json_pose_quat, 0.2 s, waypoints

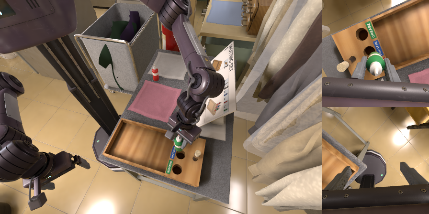R 421 -138 180, 0 0 -100, 0 -100 0, 110. L 513 251 144, 8 -20 -98, -97 -23 -4, 37. Base. Camera 671 108 701, -50 25 -83, 52 85 -6
{"right": {"position": [0.421, -0.138, 0.180], "rotation": [0.001, 1.000, 0.000, -0.001], "gripper": 0.110}, "left": {"position": [0.513, 0.251, 0.144], "rotation": [0.054, 0.778, -0.618, 0.097], "gripper": 0.037}, "base": [0.000, 0.000, 0.000]}

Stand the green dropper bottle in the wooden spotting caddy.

{"right": {"rotation": [0.000, 1.000, 0.000, -0.001]}, "left": {"position": [0.558, 0.220, 0.139], "rotation": [0.063, 0.820, -0.558, 0.107], "gripper": 0.032}}
